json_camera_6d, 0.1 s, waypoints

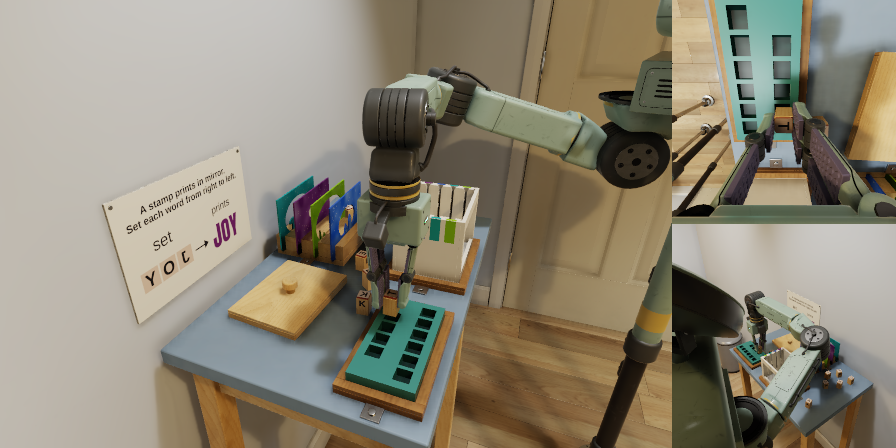R 80 97 601, 4 90 43, -91 -15 39, 19. Base. Camera 420, -3 -90 -44
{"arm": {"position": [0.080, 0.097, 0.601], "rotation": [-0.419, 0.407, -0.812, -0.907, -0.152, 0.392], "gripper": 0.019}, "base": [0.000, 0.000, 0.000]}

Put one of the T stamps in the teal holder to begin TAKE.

{"arm": {"position": [0.080, 0.100, 0.600], "rotation": [-0.421, 0.407, -0.810, -0.906, -0.153, 0.394], "gripper": 0.015}, "base": [0.000, 0.000, 0.000]}
